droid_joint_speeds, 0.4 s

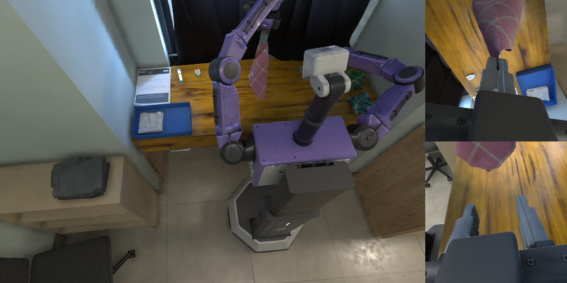R joints 125 50 32 89 31 -75 -88, 532 -186 200, -3 91 -41, 100 4 0, 50. L joints 139 7 64 55 8 -136 -27, 516 60 450, 2 5 -100, -86 51 0, 2. Torso joints 668. Base. Camera -342 318 1179, 47 0 -88, -8 -100 -4

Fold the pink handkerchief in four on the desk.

[0.00, 0.00, 0.00, 0.00, 0.00, 0.00, 0.00, 0.47, 0.00, 0.00, 0.00, 0.00, 0.00, 0.00, 0.00, 1.00, 0.000, 0.000, 0.000, 0.000]
